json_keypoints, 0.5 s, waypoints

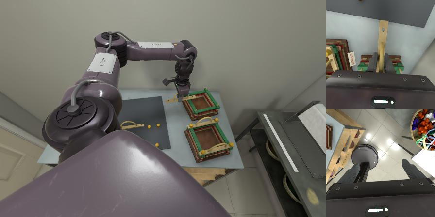R 381 -342 414, 0 0 -100, 0 -100 0, 110. L 503 388 137, 0 0 -100, 47 88 0, 16. Base. Head 50 52. Camera 104 59 695, 39 47 -79, 77 -64 0
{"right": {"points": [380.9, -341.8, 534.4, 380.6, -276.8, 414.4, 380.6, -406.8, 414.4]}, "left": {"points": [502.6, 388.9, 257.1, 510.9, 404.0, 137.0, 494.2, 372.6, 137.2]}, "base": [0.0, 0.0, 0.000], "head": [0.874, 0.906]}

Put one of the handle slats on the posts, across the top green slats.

{"right": {"points": [380.7, -343.3, 534.2, 380.5, -278.2, 414.2, 380.4, -408.2, 414.2]}, "left": {"points": [598.0, 276.3, 260.5, 602.2, 285.7, 140.6, 593.9, 267.5, 140.5]}, "base": [0.0, 0.1, 0.000], "head": [0.872, 0.906]}
